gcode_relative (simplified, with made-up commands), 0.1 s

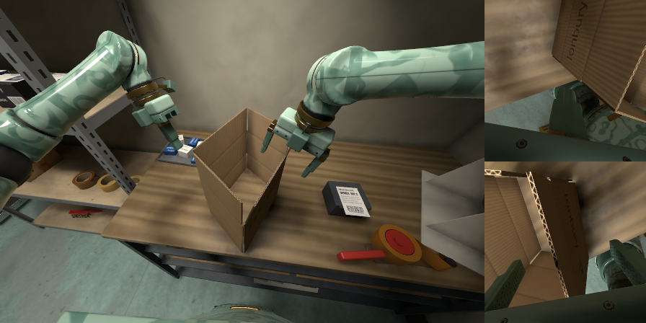R 431 -89 285, 10 21 -97, -46 -86 -23, 110. L 462 201 297, -17 -34 -93, -44 -82 38, 0. Base. Head 3 45. Camera 128 4 577, 71 4 -71, 5 -100 0

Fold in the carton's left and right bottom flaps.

T1 G91 G1 X-1.3 Y-5.1 Z23.2 A-0.5 B0.0 C1.0 S110.0
T2 G91 G1 X-17.8 Y1.0 Z1.3 A0.1 B-2.5 C0.5 S0.0
